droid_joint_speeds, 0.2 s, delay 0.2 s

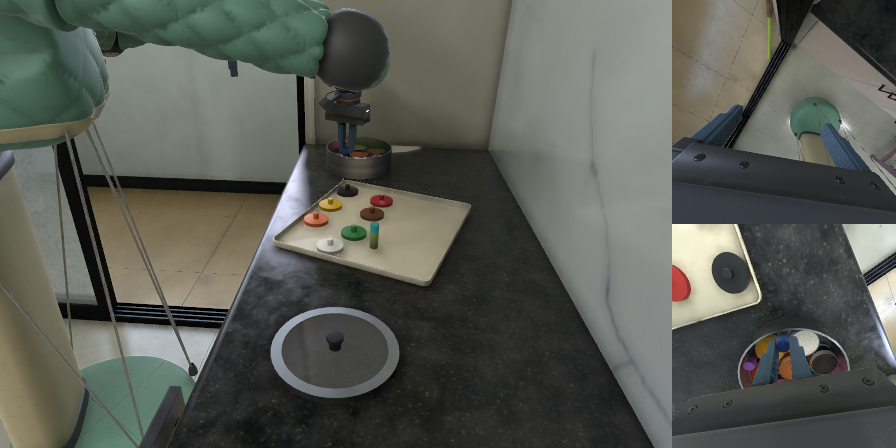R joints 77 15 -99 92 -103 78 32, 725 125 84, 0 0 -100, -73 68 1, 16. L joints -10 65 12 139 73 -108 41, 456 451 242, 0 0 -100, 0 -100 0, 110. Torso joints 800. Base. Camera 393 -1066 515, 22 85 -47, 97 -24 0

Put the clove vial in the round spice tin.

[-0.04, -0.01, -0.03, -0.04, -0.05, -0.03, 0.00, 0.91, 0.00, 0.00, 0.00, 0.00, 0.00, 0.00, 0.00, 0.00, 0.000, 0.000, 0.000, 0.00]
